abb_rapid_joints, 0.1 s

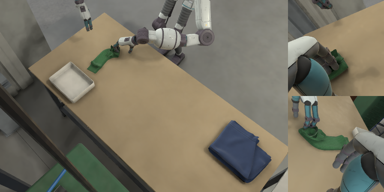R joints 72 43 -38 97 76 -76 -25, 759 -208 135, 0 0 -100, 50 86 0, 50, tips 21 23 153, 30 93 154, 6 93 154. L joints 57 39 -39 107 61 -60 -15, 699 87 32, 10 -14 -99, -56 81 -17, 65, tips 21 -15 153, 30 -101 155, 6 -101 154. Torso joints 452. Base. Camera 1520 1111 1677, -34 -35 -88, -68 73 -2
T_ROB_R: MoveAbsJ [72.2,43.4,-37.6,96.8,75.9,-76.3,-25.2], vmax, fine, tool0;
T_ROB_R: g_MoveTo 50.2;
T_ROB_R: Set_thumb [21.3,22.6,153.1];
T_ROB_R: Set_index [29.9,93.0,154.4];
T_ROB_R: Set_middle [5.9,93.4,154.3];
T_ROB_L: MoveAbsJ [57.0,38.8,-38.7,107.2,61.0,-59.6,-14.7], vmax, fine, tool0;
T_ROB_L: g_MoveTo 65.4;
T_ROB_L: Set_thumb [21.4,-15.0,153.2];
T_ROB_L: Set_index [30.4,-100.8,154.9];
T_ROB_L: Set_middle [6.0,-100.7,154.4];
Set_torso [452.2];
Set_base [0.0,0.0,0.0];

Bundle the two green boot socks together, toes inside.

T_ROB_R: Set_thumb [21.5,22.5,153.0];
T_ROB_R: Set_index [29.9,93.6,154.4];
T_ROB_R: Set_middle [5.2,93.6,154.4];
T_ROB_L: MoveAbsJ [57.5,38.3,-38.9,106.6,60.8,-59.7,-14.7], vmax, fine, tool0;
T_ROB_L: g_MoveTo 65.7;
T_ROB_L: Set_thumb [21.4,-14.8,153.2];
T_ROB_L: Set_index [30.4,-100.9,154.9];
T_ROB_L: Set_middle [6.0,-100.9,154.5];
